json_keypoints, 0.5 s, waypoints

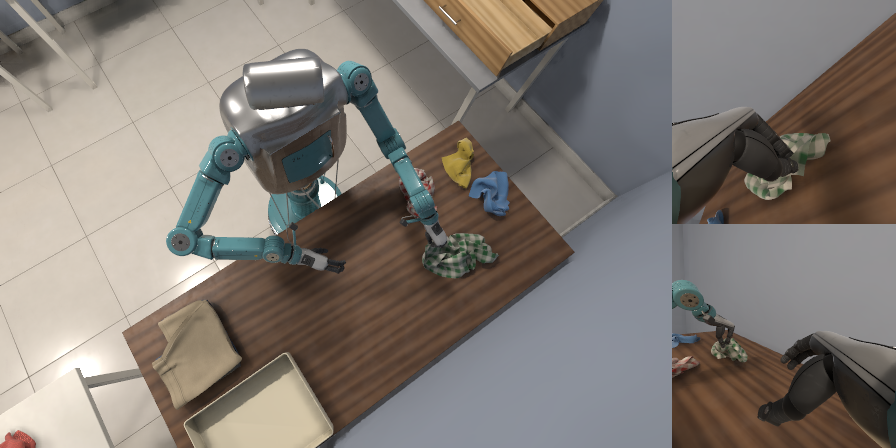R 463 -126 222, 13 62 -77, 91 23 34, 70, tips 15 4 124, 21 89 125, 4 89 126. L 621 230 118, 13 1 -99, -98 -12 -13, 0, tips 14 -34 125, 17 -48 125, 5 -48 126. Base. Camera 681 -272 1487, -24 17 -96, 57 82 0
{"right": {"points": [446.9, -200.7, 314.6, 421.7, -136.3, 206.7, 504.0, -116.0, 237.2], "thumb": [15.2, 4.3, 124.3], "index": [21.2, 89.4, 125.1], "middle": [3.8, 89.5, 125.6]}, "left": {"points": [605.9, 227.9, 236.5, 611.5, 228.4, 116.2, 631.2, 230.7, 118.8], "thumb": [13.6, -34.2, 124.9], "index": [17.3, -48.0, 124.5], "middle": [4.8, -48.2, 126.3]}, "base": [0.0, 0.0, 0.000]}

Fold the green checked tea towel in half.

{"right": {"points": [446.9, -200.8, 314.6, 421.8, -136.4, 206.7, 503.9, -116.1, 237.1], "thumb": [15.3, 5.2, 124.3], "index": [21.2, 89.6, 125.1], "middle": [3.8, 89.7, 125.6]}, "left": {"points": [599.1, 211.0, 340.2, 623.9, 211.4, 222.3, 643.1, 212.2, 228.1], "thumb": [16.9, -56.8, 116.9], "index": [19.6, -35.5, 119.6], "middle": [5.0, -40.5, 122.0]}, "base": [0.0, -0.2, 0.000]}
